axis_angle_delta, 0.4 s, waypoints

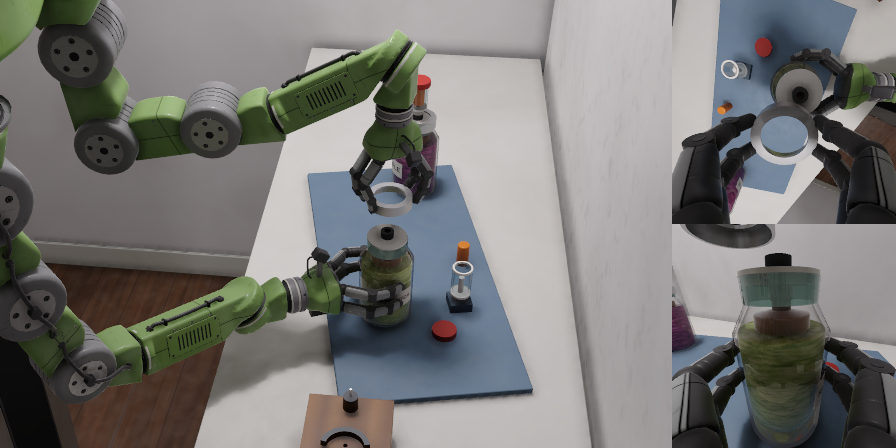R 551 191 97, 88 46 -6, 46 -89 0, 88, tips 18 -54 147, 18 50 147, -18 50 147, -18 -53 147. L 554 241 238, 0 1 -100, -89 -45 0, 61, tips 19 39 146, 18 -38 146, -18 -38 146, -18 39 147. Base. Camera 615 -1009 1143, -10 78 -61, 99 12 0

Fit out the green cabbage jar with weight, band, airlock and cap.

right position: 0.0 0.0 0.0; rotation: -0.20 0.12 -0.97 0.2; gripper: 7.4; thumb: 0.0 1.2 0.0; index: 0.0 -1.7 0.0; middle: 0.0 -1.7 0.0; ring: 0.0 1.9 0.0
left position: 0.1 -4.7 -1.1; rotation: -0.02 -0.03 1.00 10.4; gripper: 4.6; thumb: -0.1 -1.2 -0.2; index: 0.0 1.7 -0.3; middle: 0.0 1.7 -0.3; ring: 0.0 -1.7 -0.3
base: 0.0 0.0 0.0
